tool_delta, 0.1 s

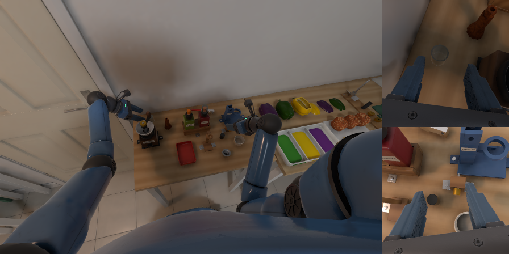R 210 628 434, -29 79 54, 88 0 47, 56. L -268 669 524, 61 76 22, 35 -1 -94, 56. Base. Camera 754, 0 83 56, 100 0 0

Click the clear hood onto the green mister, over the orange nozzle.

R500500500 L524495525500499501500 B500500500
